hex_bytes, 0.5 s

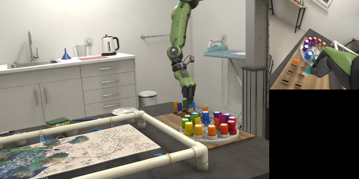R 219 342 1306, 2 99 11, 25 10 -96, 0, tips 15 38 124, 16 52 126, 6 44 67, -10 41 59. Base. Camera 450, -2 21 98, 100 7 0

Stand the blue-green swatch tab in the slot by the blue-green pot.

766B1467590F793BC0FFF800800800800800800800800800800800800800800800
